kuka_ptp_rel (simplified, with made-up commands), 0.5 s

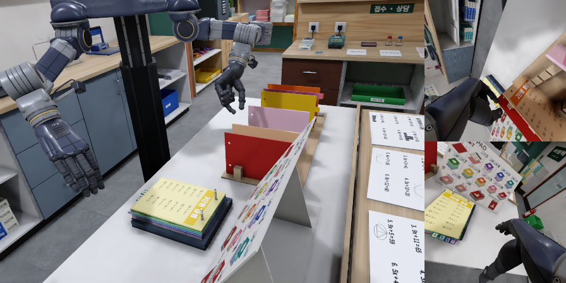R joints 19 75 -48 43 62 -71 -24, 710 -160 188, 0 0 -100, 81 58 0, 96, tips 15 -12 123, 21 106 124, 4 106 125, -13 107 122, -28 104 102. L joints 77 82 -84 106 96 -60 -113, 506 273 203, 80 4 -60, 32 81 49, 4, tips 15 -33 124, 16 -60 125, 7 -43 72, -10 -40 64, -22 -39 59. Torso joints 574. Base. Camera 1318 5 562, -85 19 -48, 25 97 -6

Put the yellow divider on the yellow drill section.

R: PTP_REL {A1 -0.01, A2 -0.27, A3 -0.05, A4 -0.07, A5 -0.06, A6 0.28, A7 -0.13}
L: PTP_REL {A1 10.69, A2 2.16, A3 2.31, A4 -15.79, A5 17.84, A6 -14.93, A7 15.35}
L: GRIP(3.8)
L: SET_middle({middle_x 0.0, middle_y -0.8, middle_z 2.1})
L: SET_ring({ring_x 0.0, ring_y 0.0, ring_z 1.2})
SET_torso({t1 2.8})
